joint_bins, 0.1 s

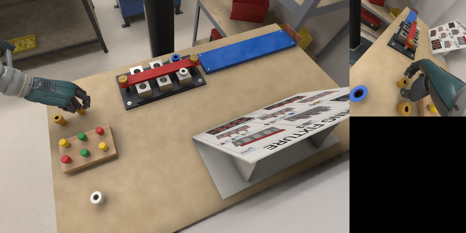R joints 76 92 -94 90 129 -71 -96, 373 -440 900, 0 0 -100, 17 99 0, 36, tips 15 21 124, 24 72 125, 6 72 125, -10 40 66, -21 39 60. Torso joints 699. Base. Camera 757 -259 1386, -43 17 -89, 37 93 0

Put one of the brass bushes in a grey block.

128 128 128 128 128 128 128 97 128 128 128 128 128 128 128 128 128 128 128 128 128 128 128 128 128 128 128
